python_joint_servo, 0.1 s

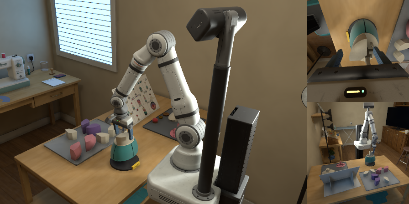R joints -3 19 131 -18 32 -68, 440 -18 212, -1 -16 -99, 100 -6 0, 87. Torso joints 599. Base. Camera -305 964 977, 46 -78 -42, -86 -52 4
arm.servo_j([-0.047, 0.333, 2.292, -0.314, 0.554, -1.195])
arm.gripper.move(0.087)
torso.move(0.599)
base.move(0.000, 0.000, 0.000)

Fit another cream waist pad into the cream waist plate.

arm.servo_j([-0.049, 0.318, 2.292, -0.307, 0.569, -1.202])
